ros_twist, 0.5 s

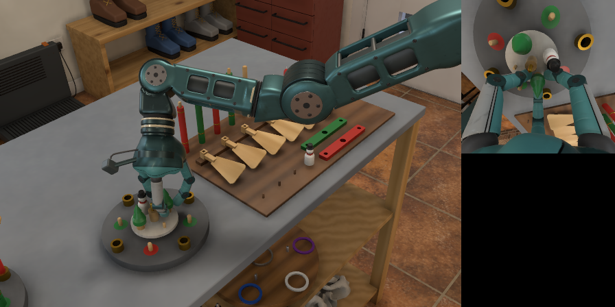R 382 469 53, -1 3 -100, 82 -58 -3, 25, tips 0 -21 152, 17 10 153, -18 10 152. Base. Camera -298 685 690, 70 -38 -60, -51 -86 -5

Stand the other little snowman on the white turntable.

twist: {linear: {x: 0.000, y: 0.000, z: 0.000}, angular: {x: 0.00, y: 0.00, z: 0.00}}
gripper: {position: 0.033}
thumb: {thumb_x: 0.000, thumb_y: -0.004, thumb_z: 0.001}
index: {index_x: 0.007, index_y: 0.003, index_z: 0.000}
middle: {middle_x: -0.005, middle_y: 0.003, middle_z: 0.001}
cmd_vel: {linear: {x: 0.000, y: 0.000}, angular: {z: 0.000}}
